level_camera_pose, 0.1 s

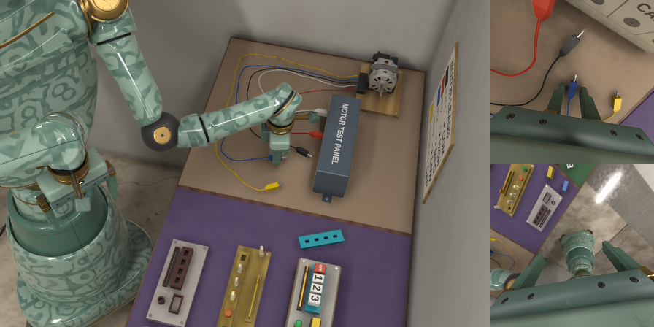R -277 966 593, 0 100 0, -79 0 -61, 110. L 111 1267 944, -1 100 0, -1 0 -100, 29. Base. Camera 2086, 2 81 59, 100 -2 0
R431742398500600500421500439110 L528817486499600500499500400029 B500500500

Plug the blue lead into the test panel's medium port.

L528819486500600500499500400029
